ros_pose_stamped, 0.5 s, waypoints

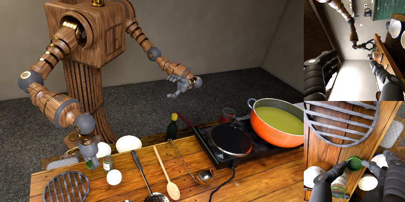R 427 -646 57, -2 1 -100, -94 35 2, 34, tips 0 -26 144, 23 78 145, 0 25 146, -23 78 145. L 581 -98 196, -45 -88 16, 7 -22 -97, 80, tips 0 49 145, 23 -48 147, 0 -48 147, -23 -48 146. Camera 856 -1101 844, -29 76 -59, 91 41 8
right_pose: {position: {x: 0.4271, y: -0.6460, z: 0.0574}, orientation: {x: 0.571, y: -0.821, z: -0.009, w: 0.005}}
right_gripper: {position: 0.0336}
right_thumb: {thumb_x: 0.0000, thumb_y: -0.0265, thumb_z: 0.1443}
right_index: {index_x: 0.0230, index_y: 0.0779, index_z: 0.1451}
right_middle: {middle_x: 0.0000, middle_y: 0.0249, middle_z: 0.1459}
right_ring: {ring_x: -0.0230, ring_y: 0.0784, ring_z: 0.1447}
left_pose: {position: {x: 0.5813, y: -0.0983, z: 0.1957}, orientation: {x: -0.204, y: -0.615, z: 0.753, w: 0.119}}
left_gripper: {position: 0.0796}
left_thumb: {thumb_x: 0.0000, thumb_y: 0.0492, thumb_z: 0.1451}
left_index: {index_x: 0.0230, index_y: -0.0478, index_z: 0.1469}
left_middle: {middle_x: 0.0000, middle_y: -0.0481, middle_z: 0.1470}
left_ring: {ring_x: -0.0230, ring_y: -0.0482, ring_z: 0.1464}

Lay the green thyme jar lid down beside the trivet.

right_pose: {position: {x: 0.4305, y: -0.6451, z: 0.0220}, orientation: {x: 0.576, y: -0.817, z: 0.000, w: 0.000}}
right_gripper: {position: 0.0189}
right_thumb: {thumb_x: 0.0000, thumb_y: 0.0005, thumb_z: 0.1333}
right_index: {index_x: 0.0230, index_y: 0.0778, index_z: 0.1451}
right_middle: {middle_x: 0.0000, middle_y: -0.0142, middle_z: 0.1269}
right_ring: {ring_x: -0.0230, ring_y: 0.0782, ring_z: 0.1448}
left_pose: {position: {x: 0.5798, y: -0.0965, z: 0.1958}, orientation: {x: -0.204, y: -0.614, z: 0.753, w: 0.119}}
left_gripper: {position: 0.0797}
left_thumb: {thumb_x: 0.0000, thumb_y: 0.0499, thumb_z: 0.1453}
left_index: {index_x: 0.0230, index_y: -0.0482, index_z: 0.1469}
left_middle: {middle_x: 0.0000, middle_y: -0.0477, middle_z: 0.1470}
left_ring: {ring_x: -0.0230, ring_y: -0.0484, ring_z: 0.1472}
